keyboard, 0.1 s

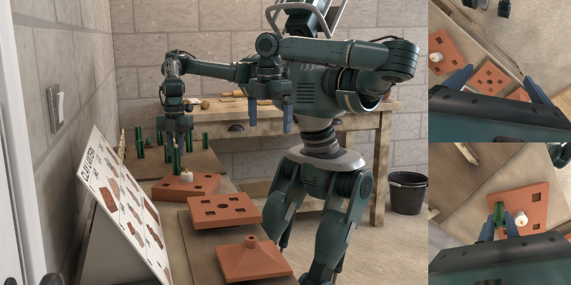R -133 362 1323, -1 100 -1, 96 0 -27, 22. L 141 233 1101, 0 100 0, 65 0 -76, 110. Base. Camera 479, -1 24 97, 100 3 0

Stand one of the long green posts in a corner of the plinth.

R> z13
